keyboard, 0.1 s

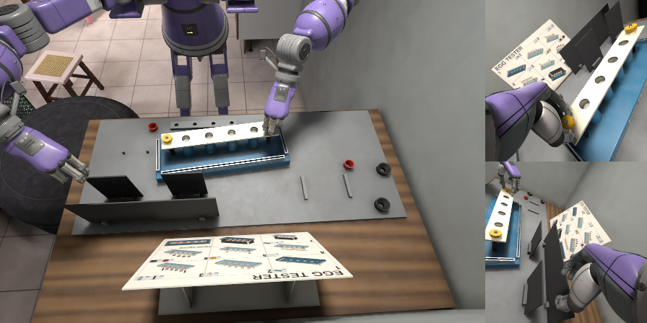R -393 564 293, 0 100 0, 88 0 -48, 38, tips 15 20 124, 24 73 126, 6 74 125, -10 40 66. L 95 656 505, 1 100 0, 31 -1 95, 21, tips 14 -29 124, 24 -66 125, 6 -65 125, -10 -41 57. Base. Camera 797, 1 87 49, 100 -1 0

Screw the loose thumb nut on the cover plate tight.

L> s1 e9 x15
